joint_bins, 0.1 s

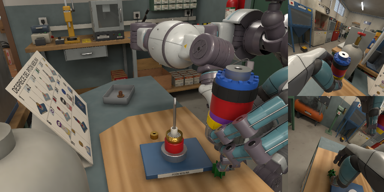R joints 131 14 -88 107 73 -61 36, 625 257 76, 0 -1 -100, 48 88 -1, 48, tips 22 24 153, 33 91 154, 9 92 154. L joints 78 73 -17 124 61 -70 95, 734 363 245, 46 -58 -67, -78 -62 0, 50, tips 22 -22 153, 33 -92 155, 8 -93 155. Torso joints 266. Camera 959 557 427, -37 -83 -41, -91 42 -4

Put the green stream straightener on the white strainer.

126 128 125 129 124 130 130 86 128 128 128 128 127 128 128 127 128 128 128 128 128 128 128 128 75 128 128 128 128 128 128 128 128 128 128
